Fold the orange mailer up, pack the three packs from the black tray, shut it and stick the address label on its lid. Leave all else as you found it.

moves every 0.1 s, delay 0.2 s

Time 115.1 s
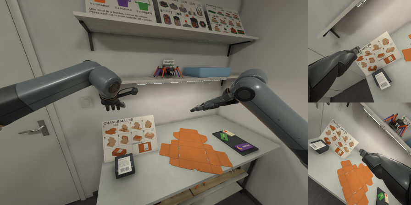C519 R562563356500600500461500592027t558603574i533640600m506653602r478644597e613575282 L455564359502600499538499408027t558397574i533360600m506347601r478356597e405536272 E477519

L528520496498502482500i500500499e495517502
L533521494497501478500e494521502
L536520493495500473500e493526502
L539518491494499469500i501496495e492530501
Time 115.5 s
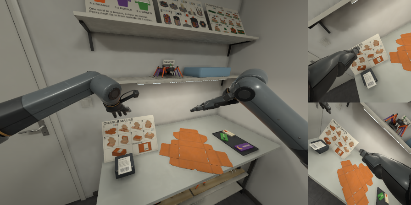C519 R562563356500600500461500592027t558603574i533640600m506653602r478644597e613575282 L465571358523597496534489407027t558397574i533360600m506347601r478356597e403542273 E477519

L540513488493497466500e491534499
L540507487490496463500e493539499
L537499487488494459500e492543495
L532491488485491455500e492545492
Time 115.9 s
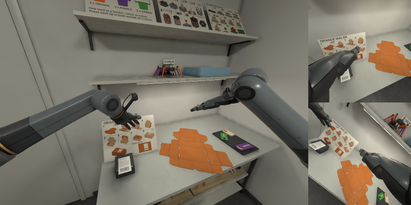C519 R562563356500600500461500592027t558603574i533641599m506653602r478644597e613575282 L484577354563577489526466409027t558397574i533361601m506347601r478356597e400554273 E477519

L523484490481488453500e493548488
L511480494478487451500e495549486
L499474501474485448500e497549482
L485472508467483444500
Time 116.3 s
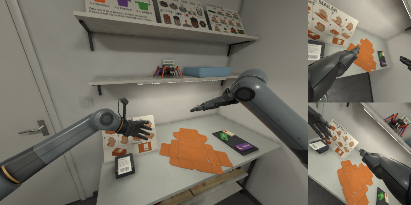C519 R562563356500600500461500592027t558603574i533641599m506653602r478644597e613575282 L499573348597520489505436424027t558397574i533360601m506347601r478356597e397574271 E477519

L469474514460484441500
L453483520455485437500
L438497525453486435500
L425516525453488433500
